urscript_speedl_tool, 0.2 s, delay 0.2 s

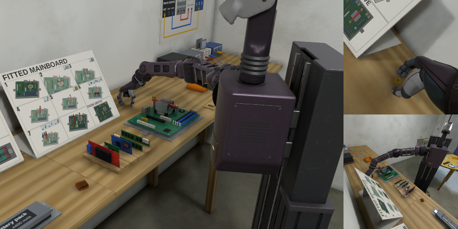R -173 634 1407, 0 100 0, -95 0 31, 32, tips 12 17 104, 20 62 105, 5 62 105, -8 33 55, -18 33 50. Base. Camera 651, 2 43 90, 100 -5 0

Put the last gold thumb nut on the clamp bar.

speedl(in_tool([0.000, 0.000, 0.000, 0.00, 0.00, 0.00]), a=5)
rq_move(182)
set_thumb([0.000, 0.000, 0.000])
set_index([0.000, 0.000, 0.000])
set_middle([0.000, -0.005, 0.000])
set_ring([0.000, 0.000, 0.000])
set_little([0.000, 0.000, 0.000])
set_base([0.000, 0.000, 0.00])
